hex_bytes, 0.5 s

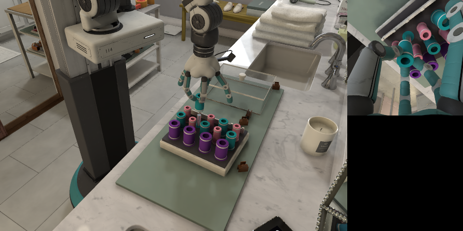R 86 504 735, 0 100 1, -53 1 -85, 24, tips 0 -19 146, 90 -29 144, 12 17 146, -12 16 147, -92 -30 144. Base. Camera 672, 0 62 78, 100 0 0

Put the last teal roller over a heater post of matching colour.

82684E8648067FE7B7F1B800800800800800800800800800800800800814806808800800800
